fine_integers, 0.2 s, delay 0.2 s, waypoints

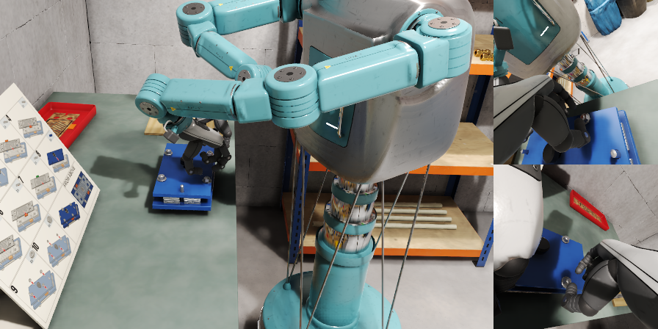R 388 -101 75, 0 0 -100, 57 -82 0, 11, tips 17 28 107, 17 66 108, 6 43 74. L 443 10 75, 0 0 -100, 100 4 0, 11, tips 17 -28 107, 17 -65 108, 6 -43 74. Base. Camera 799 901 635, -40 -78 -49, -90 43 5
38840,-10114,7509,-29947,-9357,38,1120,1736,2828,10670,1735,6555,10809,615,4342,7397,44319,971,7475,21761,22621,-66,1084,1722,-2842,10655,1748,-6548,10817,579,-4304,7392,0,0,0

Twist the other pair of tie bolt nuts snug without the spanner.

41095,-11192,8509,-27285,-15501,50,1141,1732,2839,10669,1749,6604,10831,663,4360,7405,46574,-107,8475,13884,28148,-11,1122,1722,-2794,10657,1812,-6555,10816,571,-4316,7417,-4,-12,-5
